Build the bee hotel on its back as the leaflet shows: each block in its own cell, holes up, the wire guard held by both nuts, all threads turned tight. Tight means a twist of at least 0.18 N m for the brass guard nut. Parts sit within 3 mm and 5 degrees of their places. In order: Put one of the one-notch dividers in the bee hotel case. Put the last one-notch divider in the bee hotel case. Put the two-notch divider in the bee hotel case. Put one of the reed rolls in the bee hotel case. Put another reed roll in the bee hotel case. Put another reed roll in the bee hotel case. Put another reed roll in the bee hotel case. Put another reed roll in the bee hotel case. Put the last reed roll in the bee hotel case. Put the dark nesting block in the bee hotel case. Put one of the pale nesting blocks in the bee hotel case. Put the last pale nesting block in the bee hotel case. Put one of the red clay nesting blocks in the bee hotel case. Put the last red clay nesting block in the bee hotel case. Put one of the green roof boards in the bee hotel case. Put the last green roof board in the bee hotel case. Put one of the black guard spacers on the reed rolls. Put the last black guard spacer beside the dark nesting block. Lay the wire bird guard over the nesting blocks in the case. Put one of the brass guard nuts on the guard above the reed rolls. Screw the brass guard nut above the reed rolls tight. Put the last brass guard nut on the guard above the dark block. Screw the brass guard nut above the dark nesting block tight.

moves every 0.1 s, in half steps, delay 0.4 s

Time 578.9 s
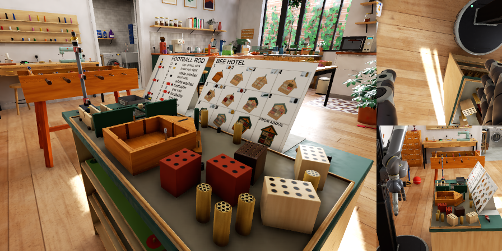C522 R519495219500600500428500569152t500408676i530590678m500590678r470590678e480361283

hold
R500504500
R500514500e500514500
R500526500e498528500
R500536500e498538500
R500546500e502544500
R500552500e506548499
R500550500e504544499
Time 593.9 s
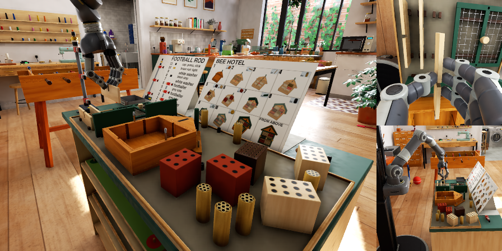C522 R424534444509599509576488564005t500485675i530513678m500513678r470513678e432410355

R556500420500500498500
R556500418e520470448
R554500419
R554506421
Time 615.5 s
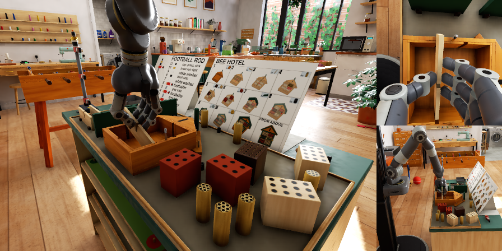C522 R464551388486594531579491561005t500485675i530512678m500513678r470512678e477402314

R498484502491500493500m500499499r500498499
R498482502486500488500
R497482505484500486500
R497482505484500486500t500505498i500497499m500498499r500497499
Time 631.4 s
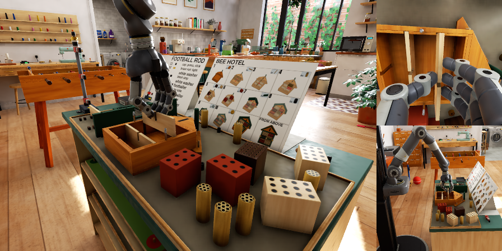C522 R475546398509599507576488564004t500486675i530513678m500513677r470513678e455399334

hold
hold
hold
R500498502500500502500
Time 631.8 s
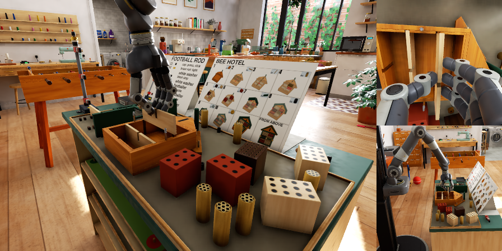C522 R476543397509599508576488564004t500486675i530513678m500513677r470513678e455398332

R500500500503500506500
hold
R500504500
R498508502
R500512500
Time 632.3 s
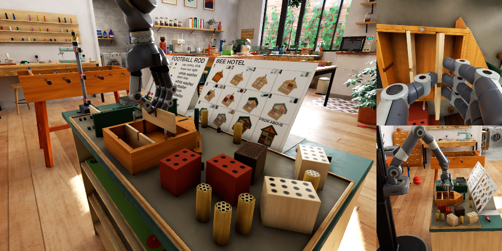C522 R476543398509599508576488564004t500486675i530513678m500513677r470513678e455398331

R502514498
R500512498
R498506500
R500502500
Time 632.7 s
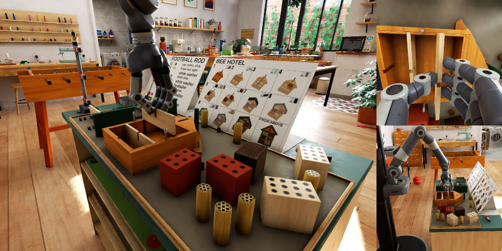C522 R475544398507599509577489563004t500486675i530513678m500513677r470513678e457398331

hold
hold
R500506500
R500516500
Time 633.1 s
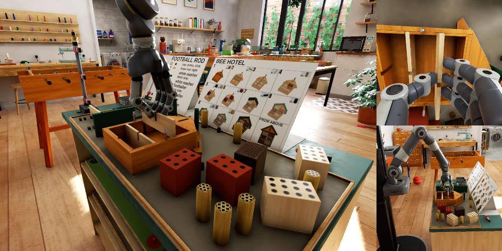C522 R475546397507599509577489563004t500486675i530513678m500513677r470513678e457399333

R500526500
R500532500
R500534500
R500534500
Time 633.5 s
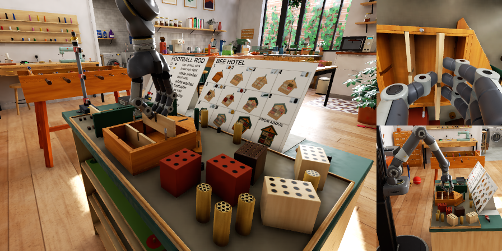C522 R476548397507599509577489563004t500486675i530513678m500513677r470513678e457400333

R500528500
R500520498t500504498i500498499
R500510500t500501500i500499500m500499500r500499500
R500502500t500499500i500501500m500501500r500501500
